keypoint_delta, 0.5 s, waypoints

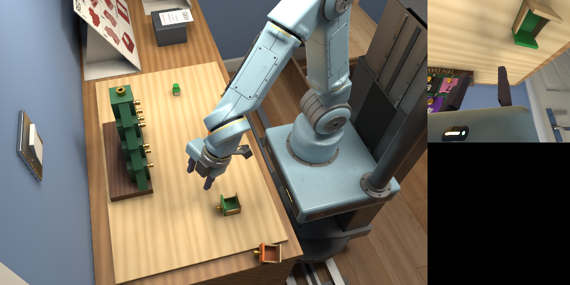R -17 785 475, -24 96 -17, 66 3 -75, 53. Camera 1678, 0 79 61, 100 0 0

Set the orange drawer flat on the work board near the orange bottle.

R603487388517507490560510557
